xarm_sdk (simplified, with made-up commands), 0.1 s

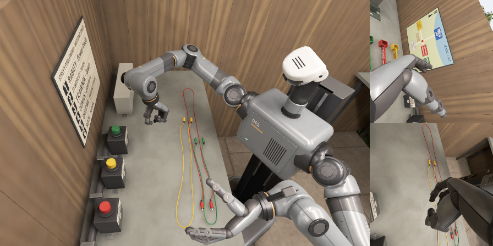R 424 -354 213, 36 17 -92, -92 -11 -38, 6, tips 17 31 107, 25 63 109, 6 44 75, -13 40 67. L 547 96 415, 52 -85 8, -80 -46 39, 96, tips 17 13 122, 29 -106 123, 6 -107 125, -18 -107 121. Base. Camera 727 225 931, -43 -52 -73, -81 58 6
right.set_servo_cartesian([424.3, -353.8, 212.6, -157.3, 6.7, -80.4])
right.set_gripper_position(55)
right.move_thumb(17.2, 30.5, 107.4)
right.move_index(25.4, 62.7, 108.6)
right.move_middle(5.6, 43.8, 74.8)
right.move_ring(-13.1, 40.2, 66.7)
left.set_servo_cartesian([546.7, 95.9, 414.5, 78.9, -66.6, 42.0])
left.set_gripper_position(850)
left.move_thumb(16.8, 12.7, 121.9)
left.move_index(29.1, -106.0, 123.5)
left.move_middle(5.6, -106.9, 124.6)
left.move_ring(-18.0, -107.0, 121.0)
base.move(0.0, 0.0, 0.0)

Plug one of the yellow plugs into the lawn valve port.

right.set_servo_cartesian([388.1, -366.8, 190.9, -162.4, 1.6, -92.7])
right.set_gripper_position(52)
right.move_thumb(17.3, 30.4, 107.4)
right.move_index(25.3, 62.8, 108.7)
right.move_middle(5.6, 43.8, 74.3)
right.move_ring(-13.1, 40.2, 66.1)
left.set_servo_cartesian([546.9, 96.0, 414.7, 78.9, -66.6, 42.0])
base.move(-0.2, 0.0, 0.0)
